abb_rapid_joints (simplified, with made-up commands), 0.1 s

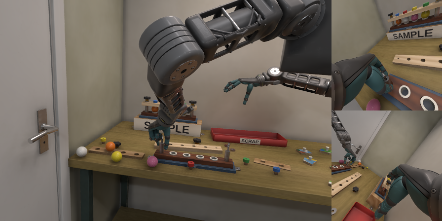R joints -44 31 25 139 83 -44 -47, 355 -263 1097, 38 32 -87, 67 55 50, 96, tips 15 -12 123, 21 106 124, 4 106 125, -13 107 122. L joints 44 63 -88 114 14 -36 79, 443 204 923, 0 -20 -98, -99 16 -3, 16, tips 15 -25 124, 15 -69 125, 7 -43 69, -10 -40 63. Torso joints 527. Base. Camera -126 874 1263, 63 -75 -22, -76 -65 6
T_ROB_R: MoveAbsJ [-44.2,31.1,25.1,138.6,82.9,-44.0,-46.8], v10, fine, tool0;
T_ROB_R: g_MoveTo 96.0;
T_ROB_R: Set_thumb [14.9,-12.0,123.1];
T_ROB_R: Set_index [21.1,105.7,124.2];
T_ROB_R: Set_middle [3.9,106.3,125.3];
T_ROB_R: Set_ring [-12.5,106.7,121.6];
T_ROB_L: MoveAbsJ [44.4,63.4,-88.1,113.7,14.0,-36.3,79.3], v10, fine, tool0;
T_ROB_L: g_MoveTo 16.5;
T_ROB_L: Set_thumb [15.5,-24.6,124.4];
T_ROB_L: Set_index [14.7,-69.3,125.3];
T_ROB_L: Set_middle [6.8,-42.8,69.1];
T_ROB_L: Set_ring [-9.8,-40.4,63.0];
Set_torso [527.1];
Set_base [0.0,0.0,0.0];

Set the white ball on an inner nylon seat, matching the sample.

T_ROB_L: MoveAbsJ [44.5,63.5,-88.1,113.9,14.1,-36.4,79.2], v10, fine, tool0;
T_ROB_L: g_MoveTo 16.8;
T_ROB_L: Set_thumb [15.9,-24.5,124.4];
T_ROB_L: Set_index [14.6,-69.3,125.2];
T_ROB_L: Set_middle [6.8,-43.2,70.8];
T_ROB_L: Set_ring [-10.1,-40.2,64.9];
Set_base [-0.1,-0.1,0.0];
